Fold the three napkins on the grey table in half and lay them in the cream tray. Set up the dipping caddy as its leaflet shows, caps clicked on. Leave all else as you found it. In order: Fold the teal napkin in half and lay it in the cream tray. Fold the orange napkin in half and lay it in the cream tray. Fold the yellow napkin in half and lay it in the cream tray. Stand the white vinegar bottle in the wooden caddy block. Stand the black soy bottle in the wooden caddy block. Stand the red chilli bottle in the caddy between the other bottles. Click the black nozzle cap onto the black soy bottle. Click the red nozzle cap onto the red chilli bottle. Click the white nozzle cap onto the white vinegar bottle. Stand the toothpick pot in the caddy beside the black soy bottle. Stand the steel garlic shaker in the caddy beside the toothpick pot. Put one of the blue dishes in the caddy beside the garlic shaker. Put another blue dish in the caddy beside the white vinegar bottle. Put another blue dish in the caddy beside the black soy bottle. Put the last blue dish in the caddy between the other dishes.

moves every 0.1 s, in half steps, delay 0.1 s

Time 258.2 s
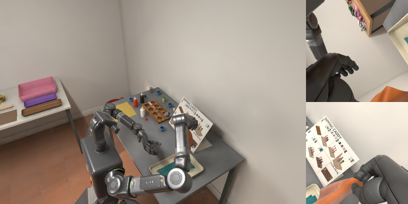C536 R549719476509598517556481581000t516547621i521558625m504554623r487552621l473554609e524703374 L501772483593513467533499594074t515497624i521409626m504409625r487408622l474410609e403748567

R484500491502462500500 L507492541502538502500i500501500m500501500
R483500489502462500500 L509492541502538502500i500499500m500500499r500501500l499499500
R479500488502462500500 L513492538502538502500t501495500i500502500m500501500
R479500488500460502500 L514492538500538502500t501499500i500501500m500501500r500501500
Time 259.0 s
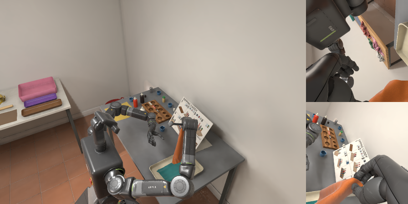C536 R542719473499598521508479597000t515547621i521558625m504554624r487552621l473554609e527713372 L504770498566516426575500567068t515494624i521411626m504411625r487409622l472408608e418745565

R479500490500460502500e505510513 L514494515500520502500
R477498491502460500500 L511496512500516502500
R477500491500460500500 L508498508500510500500
R477500491502462500500 L505498505500506500500
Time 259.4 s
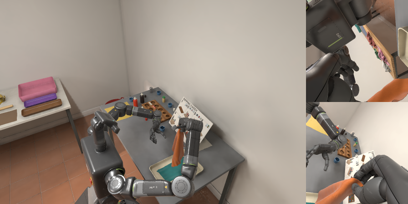C536 R538720471493597521479478595000t515547621i521557625m504554624r487552621l473554609e529716375 L507769502553517417584500554070t515496624i521411626m504410625r487409622l472408608e429745561

R479500490500462500500 L502498502500504500500
R479500490502462500500
R479500490500462500500
R479500490500462502500
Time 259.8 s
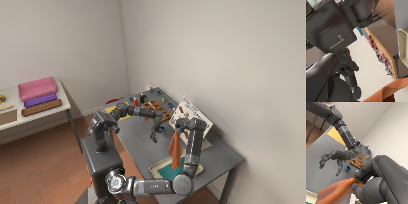C536 R534720470489597520458477588000t515547621i521557625m504554624r487552621l473554609e530718379 L508769502551517416586500552070t515496624i521411626m504410625r487409622l472408608e430745560

R478500493500462500500
R480500492502462500500
R478500493502462500500e503500530
R479500490500464500500e500498529
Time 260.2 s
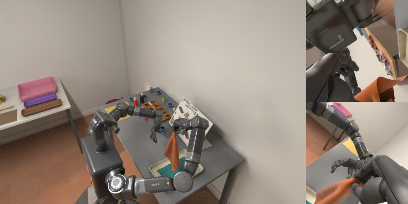C536 R530720469484597517437477574000t515547621i521557625m504554624r487552621l473554609e530720385 L508769502551517416586500552070t515496624i521411626m504410625r487409622l472408608e430745560

R479500490500468500500e500496527
R479500490500472500500
R480498492500474500500
R482500492500476500500
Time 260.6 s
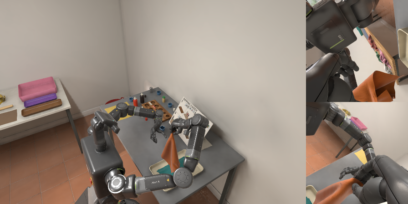C536 R526721467480597514421476557000t515547621i521557625m504554624r487552621l473554609e530719390 L508769502551517416586500552070t515496624i521411626m504410625r487409622l472408608e430745560

R484500493500480500500
R489500494500484500500
R490498494500488500500
R491498496500490500500
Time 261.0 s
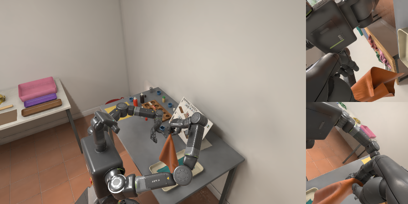C536 R524721466479597511415476546000t515547621i521557625m504554624r487552621l473554609e530720393 L508769502551517416586500552070t515496624i521411626m504410625r487409622l472408608e430745560

R493498495500492500500
hold
hold
R498498498
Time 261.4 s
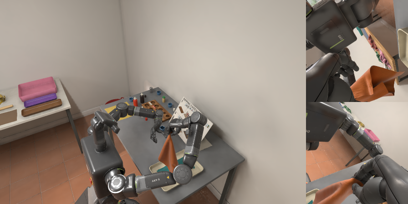C536 R523721465478597510413476542000t515547621i521557625m504554624r487552621l473554609e530720394 L508769502551517416586500552070t515496624i521411625m504410625r487409622l472408608e430745560

hold
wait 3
R497498495 L499498496
hold
hold
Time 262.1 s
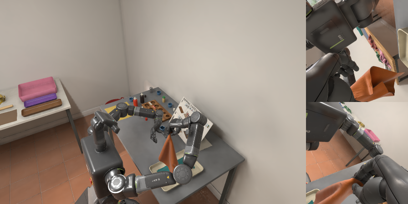C536 R523721465478597510413476542000t515547621i521557625m504554624r487552621l473554609e530720394 L508769502551517416586500552070t515496624i521411626m504410625r487409622l472408608e430745560

hold
hold
hold
hold
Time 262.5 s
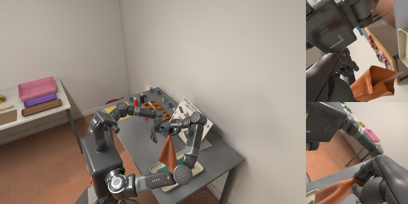C536 R523721465478597510413476542000t515547621i521557625m504554624r487552621l473554609e530720394 L508769502551517416586500552070t515496624i521411626m504410625r487409622l472408608e430745560

hold
hold
hold
hold
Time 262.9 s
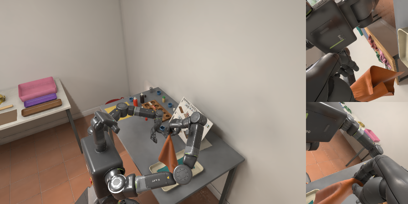C536 R523721465478597510413476542000t515547621i521557625m504554624r487552621l473554609e530720394 L508769502551517416586500552070t515496624i521411626m504410625r487409622l472408608e430745560

hold
Lr500501500
L500498498500500502500t500499500l500501500
L500496500499500506500t499500500
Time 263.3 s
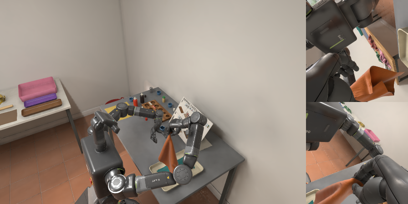C536 R523721465478597510413476542000t515547621i521557625m504554624r487552621l473554609e530720394 L508769502551517416586500552070t515495624i521411625m504410625r487410622l472409608e430745560

L502494502498500511500t500499500r500501500
L504494501497502513500m500501500l501501501
L504494501497502515500m500501500r500501500l500500501
L505492503496502519500t500495500i500502500
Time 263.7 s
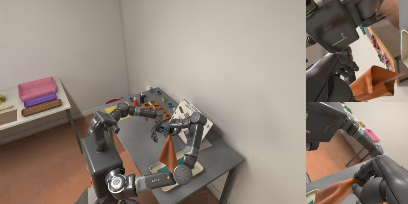C536 R523721465478597510413476542000t515547621i521557625m504554624r487552621l473554609e530720394 L508769502549519415586507551069t515495624i521411626m504411625r487411622l472409609e431744559

L507490503495502524500t500499500m500502500r500501500l500501500
L509490504495502526500t500495500i500502500
L509490504494502530500t500501500m500502500r500502500
L509490504495502534500l499496499e530492485
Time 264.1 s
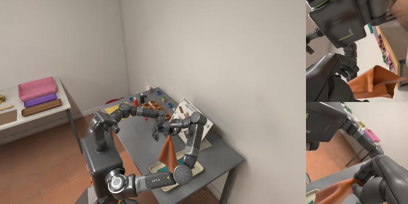C536 R523721465478597510413476542000t515547621i521557625m504554624r487552621l473554609e530720394 L510768503544524414584522549064t515491624i521413625m504413625r487412622l473413610e435744557

L511490504496502536500t500501500r500502500l499498499
R500498498 L513488503496500536500i500501500m500501500l499498499
L513488503494500538500t500499500i500502500m500502500r500502500l500501500
L511490504494500540500t500496500m500501500l500501500
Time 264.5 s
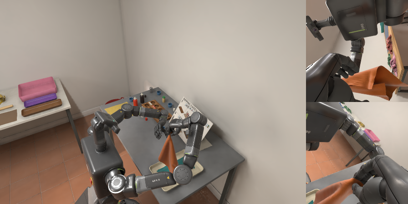C536 R523721465478597510413476542000t515547621i521557625m504554624r487552621l473554609e530720394 L512766504536532412575546548063t515492624i521414625m504414625r487414622l472412609e442743554

L511492502496500540500t500498500m500502500r500502500l500502500
L511492502498498537500t500497500i500502500
L513490501498496537500t500492500i500505500m500503500r500502500l500502500
L511490502498496537500t500499500i500501500m500501500l500501500
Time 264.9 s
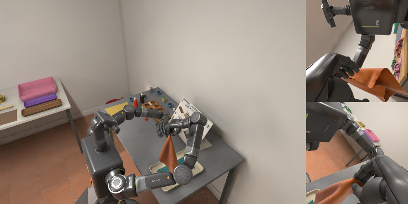C536 R523721465478597510413476542000t515547621i521557625m504554624r487552621l473554609e530720394 L515765505527539412560565547056t515488625i521417625m504416625r487416622l472414609e445744551

L511492502498496537500t500494500i500503500m500503500r500502500l500501500
L510492500498496535500t500503500i500500499m500501500l500501500
L512494499498496535500t500501500i500501500m500502500l500502500
L512494497498496535500r500501500l500501500
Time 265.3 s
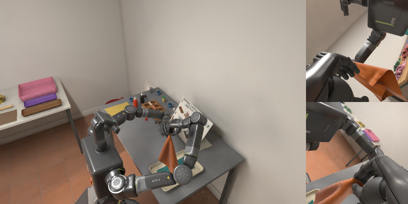C536 R523721465478597510413476542000t515547621i521557625m504554624r487552621l473554609e530720394 L517764505520543412543577547052t515486625i521419625m504418625r487418622l472416609e447744550

L510494498498494535500m500501500r500502500l500501500
L510494498498494535500t500495500i500503500
L508494498498494535500t500499500i500502500m500502500r500502500l500502500
L510496498498494535500t500496500i500503500
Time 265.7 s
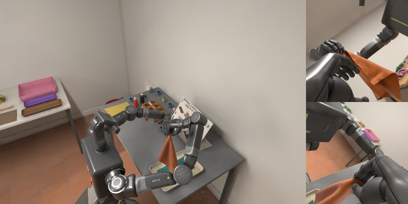C536 R523721465478597510413476542000t515547621i521557625m504554624r487552621l473554609e530720394 L519763505511546412519586547049t515484625i521420625m504419625r487419622l472417609e448744549

L510496498498494535500t500501500m500502500r500502500l500502500e505494497
L509496496498494535500i500501500e505492497
L509496496498494535500t500500499r500502500l500501500
L509498494498494535500t500499500i500501500m500501500l500501500
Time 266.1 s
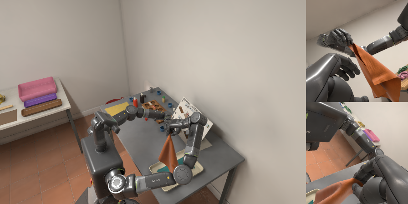C536 R523721465478597510413476542000t515547621i521557625m504554624r487552621l473554609e530720394 L521763505503546411496589546048t515485624i521422625m504421625r487421622l472419609e449743548

L509500494496494536500t500498500i500502500m500502500l500502500
L509500494496494536500t500496500i500503500r500501500
L509500494496494536500t500498500i500502500m500502500r500502500l500502500
L509498494498496535500t500495500i500503500
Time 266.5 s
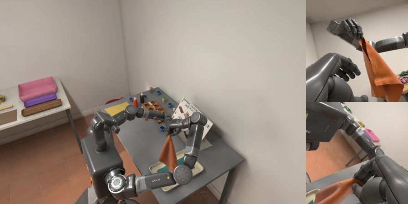C536 R523721465478597510413476542000t515547621i521557625m504554624r487552621l473554609e530720394 L523763504496544410472586543043t515482624i521424625m504423625r487423622l472421609e449743549

L509500494498496535500t500499500i500501500m500502500r500502500l500502500
L508500492496496536500t500497500i500503500l500501500
L506502490496496538500t500501500i500501500m500502500r500502500l500502500
L508502490496496538500l500501500
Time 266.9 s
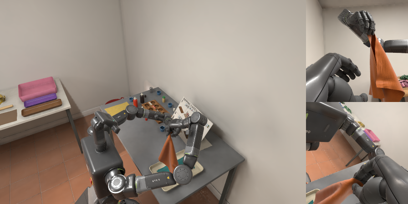C536 R523721465478597510413476542000t515547621i521557625m504554624r487552621l473554609e530720394 L524764502488540409451577540038t515479624i521427625m504425625r488425622l472423609e449742549

L508502492496496538500t499500500m500502500l500502500
L508502490496498538500t500499500
L508502490496498538500t500498500i500501500m500502500r500502500
L508504488498500539500t500496500i500503500e512488491
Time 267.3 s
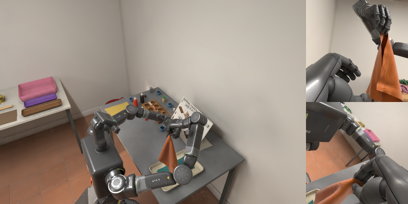C536 R523721465478597510413476542000t515547621i521557625m504554624r487552621l473554609e530720394 L526764501480533408432563538037t515479624i521427625m504427625r488426622l472425609e449741548

L508506488498500539500t500498500i500502500r500502500l500502500e514490491
L508504488498502539500t500495499i500503499m500502499e516492488
L508506488499502541500t500501500i500501500m499500500r500502500e514494489
L508504488498502539500t500496500i500502500m500501500e515492486
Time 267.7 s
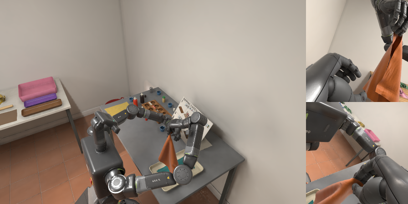C536 R523721465478597510413476542000t515547621i521557625m504554624r487552621l473554609e530720394 L527765499472527408420546538031t515476624i521430625m504429625r488428622l472426609e451740547

L507506486498502539500t500501500i500500501l500501500
L505506487500504537500t500497500i500501500
L503506487501504534500t500501500m500502500r500501500l500502500
L504506489501506531500
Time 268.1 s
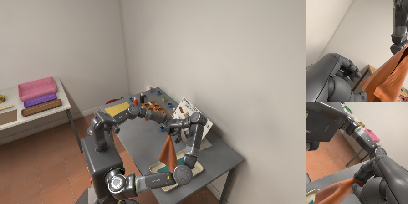C536 R523721465478597510413476542000t515547621i521557625m504554624r487552621l473554609e530720394 L529767496464517408411521540029t515474624i521431625m504430625r488430622l472428609e454738544

L504504491500504527500t500501500
L502504491501504522500
L502502491502504518500
L501500494501504514500
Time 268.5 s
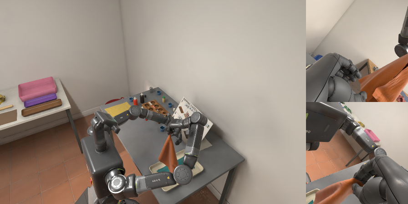C536 R523721465478597510413476542000t515547621i521557625m504554624r487552621l473554609e530720394 L530768495459512409409508542029t515475624i521431625m504431625r488430622l472429609e456738542

L499500494501502512500r500501500
L499500496502502508500t500496500i500502500m500501500
L499500496501502506500t500499500i500501500
Lt500496500i500502500m500501500
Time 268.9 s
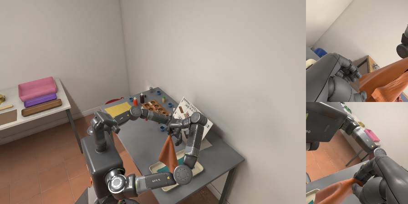C536 R523721465478597510413476542000t515547621i521557625m504554624r487552621l473554609e530720394 L530768494457509410410500544026t515473624i521433625m504432625r488431622l472429609e458738540

Lt500502500i500499500
hold
Lm500499500
hold
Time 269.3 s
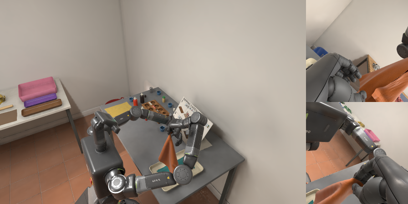C536 R523721465478597510413476542000t515547621i521557625m504554624r487552621l473554609e530720394 L530768494456509410410500544028t515475624i521432625m504432625r488431622l472429609e458738540

L496498499
L495498495502500502500
L491498488505500505500
L489500480508500508500
L484502473508500510500t500498500i500501500l500501500
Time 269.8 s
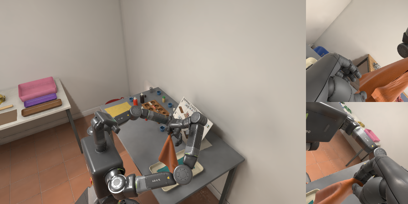C536 R523721465478597510413476542000t515547621i521557625m504554624r487552621l473554609e530720394 L530768493456510411410498544028t515475624i521432625m504431625r488431622l472429609e457736540

L481504469511500512500t501493499i500503500m500501500
L477502468513500513500t500498500i500501500m500501500
L475500471513500513500t500502500
L473500471513500513500t499503501
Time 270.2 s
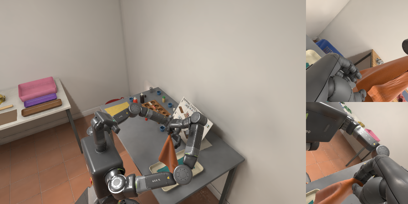C536 R523721465478597510413476542000t515547621i521557625m504554624r487552621l473554609e530720394 L526769487455512411411488543023t516471624i521434625m504432625r488431622l472429609e455731542

L473500471513502513500
L473498471511502512500e497460495
L472496473511502512500e495460495
L474496477510500510500
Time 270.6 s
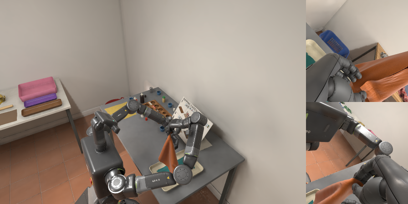C536 R523721465478597510413476542000t515547621i521557625m504554624r487552621l473554609e530720394 L521770482454516413413475542026t515474625i521433625m504432625r488431622l472429609e453721543

L480496484508500507500
L488498492
L493498497
hold
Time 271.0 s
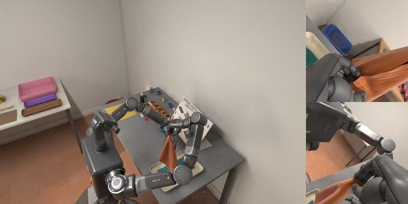C536 R523721465478597510413476542000t515547621i521557625m504554624r487552621l473554609e530720394 L518770479453517414414470541026t515474625i521433625m504432625r488431622l472429609e452718543

hold
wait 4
L500498498t500497500i500503500m500503500r500503500l501503500
L499498496t501495499i500502500m500501500r500506500l501506500
L498498492t500497500m500501500r500503500l500502500
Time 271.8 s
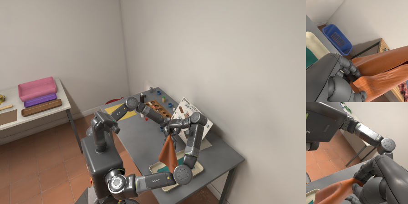C536 R523721465478597510413476542000t515547621i521557625m504554624r487552621l473554609e530720394 L518770479453517414414470541025t515473625i521433625m504433625r488432622l472430609e452718543

L498498492t500495500i500505500m500504500r500506500l500505500
L500498492l500504500
Lt500496500i500505500m500505500
L499498496500500502500t500498499i500501500m499500500r500503500l500504500
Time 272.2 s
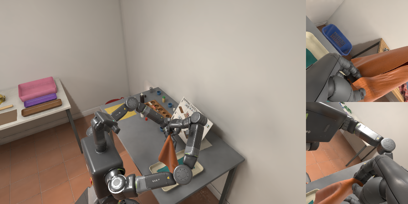C536 R523721465478597510413476542000t515547621i521557625m504554624r487552621l473554609e530720394 L518770477453517414414470541014t515467625i521439625m504437625r488439622l472437609e453718542

Lt500493498i500503499m500501500r500504500l500505500
Lt500498500i500502500m500502500r500503500l500502500
Lt500498500i500503500m500505500l500501500
Lt500500501m500505500
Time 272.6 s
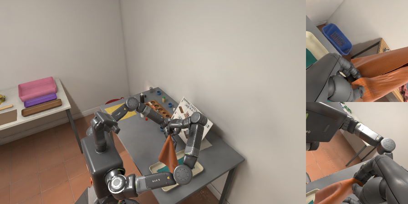C536 R523721465478597510413476542000t515547621i521557625m504554624r487552621l473554609e530720394 L518770477453517414414469541007t515463624i521442625m504439625r488443622l472441609e453718542

Lt500497499m500501499r500503500l500503500
Lt501490497i500505498m500501499r500504500l500504500
Lt502484494i500509497m500503498l500504500
hold
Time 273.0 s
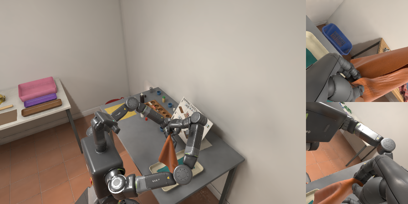C536 R523721465478597510413476542000t515547621i521557625m504554624r487552621l473554609e530720394 L518770477453517414414469541000t516458623i521445624m504443624r488446622l472444609e453718542

hold
hold
hold
hold
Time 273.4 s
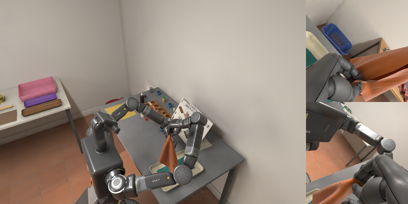C536 R523721465478597510413476542000t515547621i521557625m504554624r487552621l473554609e530720394 L518770477453517414414469541000t515456622i522445625m504445623r488447622l472445609e453718542

hold
hold
Lr500501500
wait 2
L498498500
R496500499500502500500 L498498502502500498500
R495500497500506500500 L500496502
R497502495500510500500 L503494503503502495500
R497502495500514498500 L505494505505502495500
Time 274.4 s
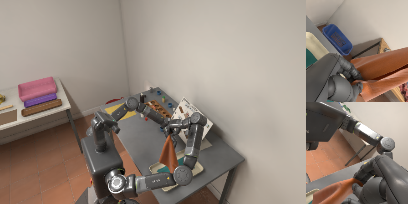C536 R523721465478597511414476544000t515547621i521557625m504554624r487552621l473554609e531720393 L519769478453518414414470541000t515456622i522445625m504445623r488448622l472445609e453718542

R497504495500516498500 L508492507507502492500
R496504493500520498500e500500463 L508492508507502492500
R496504491500522498500 L508492510506502490500
R496504491500526498500 L511490512508502490500
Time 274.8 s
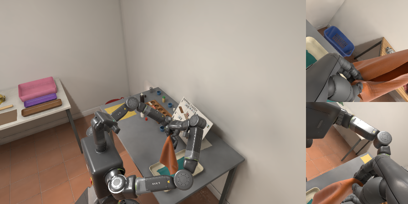C536 R523723463481597513420477556000t515547621i521557625m504554624r487552621l473554609e531721385 L521768480453525416413473541000t515456622i522445625m504445623r488448622l472445609e453716541

R496508491500530498500 L513490512510502488500
R495510489500534498500 L517488513511504485500
R495510489500538498500 L517488513511504485500
R495510489498538498500 L517486513511504485500
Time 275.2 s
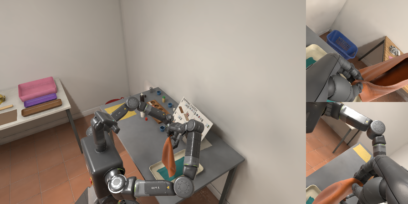C536 R522724462485598516432478570000t515547621i521557625m504554624r487552621l473554609e530722378 L524768482453533418412477541000t515456622i522445625m504445623r488448622l472445609e454716540

R494510489498538498500 L517484513511504485500
R494508489500538498500e490496447 L517486513513504485500
R494510489500540498500e486494446 L519486512513504485500
R494510489498540498500 L517486511513504485500
